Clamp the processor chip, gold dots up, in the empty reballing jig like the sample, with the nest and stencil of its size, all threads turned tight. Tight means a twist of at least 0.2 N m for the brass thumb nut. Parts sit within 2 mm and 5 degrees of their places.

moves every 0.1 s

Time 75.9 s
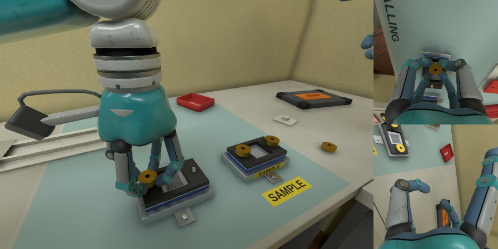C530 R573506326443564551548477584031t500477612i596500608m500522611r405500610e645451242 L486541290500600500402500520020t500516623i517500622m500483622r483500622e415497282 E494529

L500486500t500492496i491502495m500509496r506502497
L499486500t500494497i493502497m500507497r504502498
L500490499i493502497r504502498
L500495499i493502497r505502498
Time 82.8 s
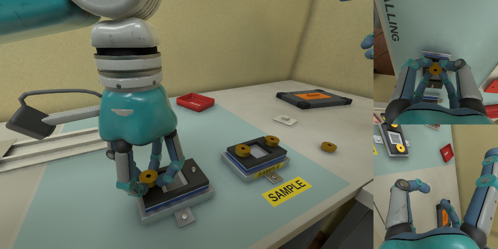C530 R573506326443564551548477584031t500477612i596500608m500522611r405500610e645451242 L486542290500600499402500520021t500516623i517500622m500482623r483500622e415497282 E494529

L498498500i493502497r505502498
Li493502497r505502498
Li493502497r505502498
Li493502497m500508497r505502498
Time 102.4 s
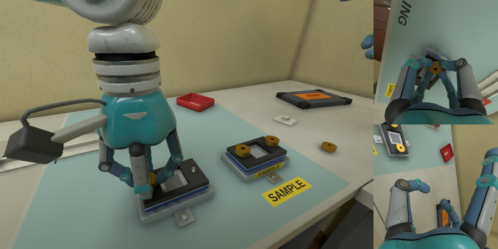C530 R573506326443564551548477584031t500477612i596500608m500522611r405500610e645451242 L486542290501600500402501479019t500517621i517500622m500484622r484500622e415473286 E494529

L499498500500493501500t500499500i499500500m500501500r501500500
L499498499500477500500t500502500i501500500m500499500r499500500
L499498499500459500500t500503500i502500500m500498500r497500500
L500499499500449500500i502500499m500498499
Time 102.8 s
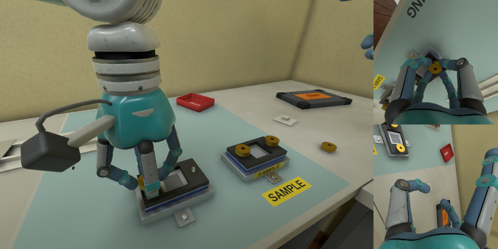C530 R573506326443564551548477584031t500477612i596500608m500522611r405500610e645451242 L486542290500600500410500457024t500518622i519500623m500481623r482500623e415473286 E494529

L500499499500446500500
L500499499500445501500
L500499500500445501500t500501500i502500500m500497500r497500500
L501499500500445500500i502500501
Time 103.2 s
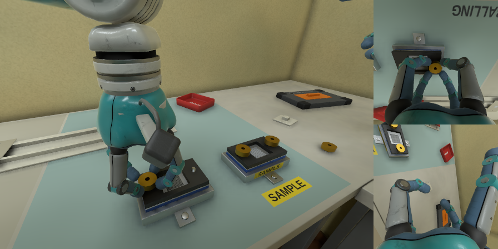C530 R573506326443564551548477584031t500477612i596500608m500522611r405500610e645451242 L486542290500600500470500405027t500520622i521500622m500480622r481500622e415476286 E494529

L500499499501444500500t500502501m500497501r497500501
L500499499501444500500t500502501
L500498499500445500500
L500499499500445500500t500501500i501500500r499500500
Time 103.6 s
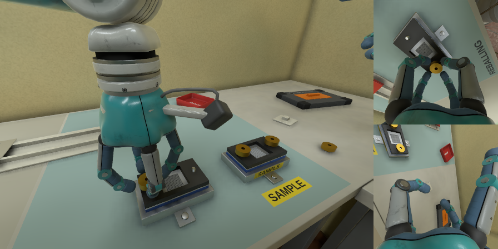C530 R573506326443564551548477584031t500477612i596500608m500522611r405500610e645451242 L486542291500600500559500419032t500522623i523500623m500477623r477500623e414478286 E494529

L500499499500444501500t500501500r499500500
L500499499500444501500
L500499499501445500500
L500499499501445500500
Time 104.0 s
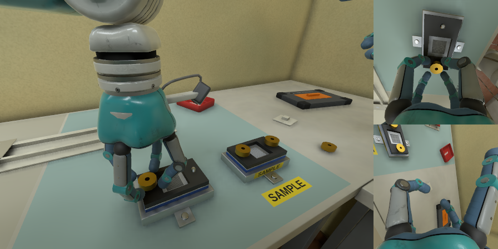C530 R573506326443564551548477584031t500477612i596500608m500522611r405500610e645451242 L486542291500600500598500480033t500523623i523500623m500477623r477500623e414481286 E494529

L500498499500445500500
L501498500500444500500
L500499500500444501500
L500499499500445501500
